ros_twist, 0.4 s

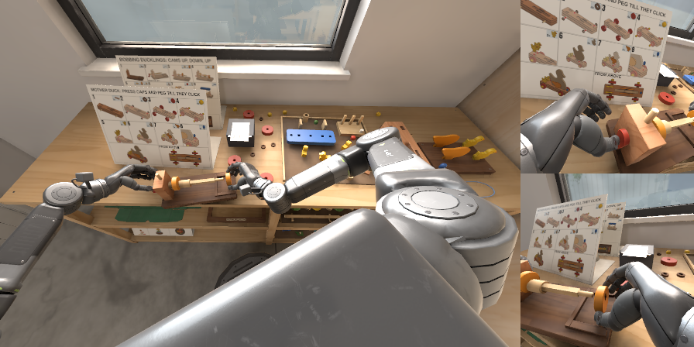R 414 -95 55, 46 58 -68, 89 -37 28, 43, tips 14 15 125, 21 75 126, 4 72 125, -12 66 122, -27 69 109. L 523 152 63, -22 -71 -67, -95 30 0, 40, tips 15 -19 124, 21 -75 125, 4 -75 125, -12 -75 122, -27 -77 110. Base. Head -27 55. Camera 65 -32 603, 49 -26 -83, -46 -89 1

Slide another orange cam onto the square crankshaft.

right_twist: {linear: {x: 0.013, y: 0.047, z: 0.001}, angular: {x: 0.00, y: -0.01, z: -0.02}}
right_gripper: {position: 0.028}
right_thumb: {thumb_x: 0.000, thumb_y: 0.000, thumb_z: 0.000}
right_index: {index_x: 0.000, index_y: 0.000, index_z: 0.000}
right_middle: {middle_x: 0.000, middle_y: 0.000, middle_z: 0.000}
right_ring: {ring_x: 0.000, ring_y: 0.000, ring_z: 0.000}
right_little: {little_x: 0.000, little_y: 0.000, little_z: 0.000}
left_twist: {linear: {x: 0.000, y: 0.000, z: 0.000}, angular: {x: 0.00, y: 0.00, z: 0.00}}
left_gripper: {position: 0.040}
left_thumb: {thumb_x: 0.000, thumb_y: 0.000, thumb_z: 0.000}
left_index: {index_x: 0.000, index_y: 0.000, index_z: 0.000}
left_middle: {middle_x: 0.000, middle_y: 0.000, middle_z: 0.000}
left_ring: {ring_x: 0.000, ring_y: 0.000, ring_z: 0.000}
left_little: {little_x: 0.000, little_y: 0.000, little_z: 0.000}
cmd_vel: {linear: {x: 0.000, y: 0.000}, angular: {z: 0.000}}
head: {pan: 0.00, tilt: 0.00}
